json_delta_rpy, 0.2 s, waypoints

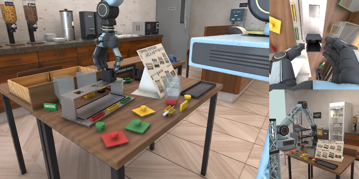R 715 198 190, 4 2 -100, 93 36 5, 66, tips 0 -46 175, 30 43 178, 0 43 178, -30 43 178. Base. Camera -181 686 409, 76 -56 -33, -59 -81 -1

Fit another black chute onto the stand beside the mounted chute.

{"arm": {"position": {"x": 6.7, "y": -16.4, "z": 19.6}, "rotation": {"roll": 0.2, "pitch": 0.4, "yaw": -6.5}, "grip": 0.46, "thumb": {"thumb_x": 0.0, "thumb_y": -1.9, "thumb_z": 0.0}, "index": {"index_x": 0.0, "index_y": 2.9, "index_z": 0.0}, "middle": {"middle_x": 0.0, "middle_y": 2.9, "middle_z": 0.0}, "ring": {"ring_x": 0.0, "ring_y": 3.0, "ring_z": 0.0}}}
